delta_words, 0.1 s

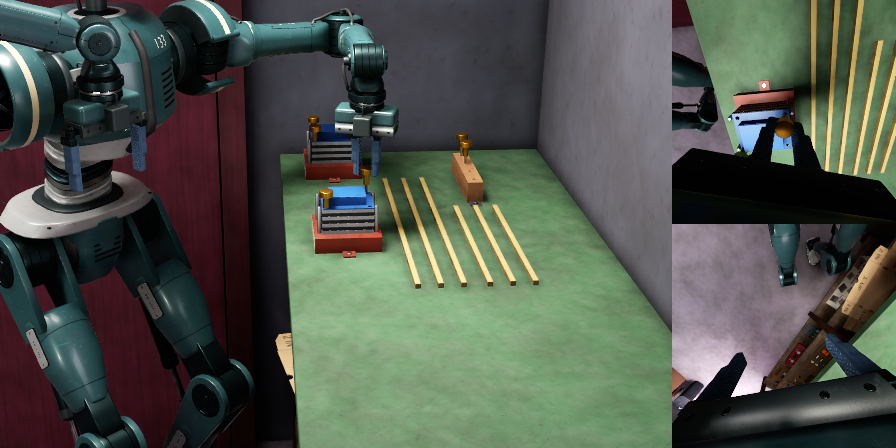R -349 572 1539, 0 100 0, 65 0 76, 110. L 59 691 1885, 1 100 1, 97 0 -25, 23. Base. Camera 1623, 0 39 92, 100 0 0

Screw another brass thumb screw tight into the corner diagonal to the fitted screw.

R right 0 L down 6 close 12 B500500500
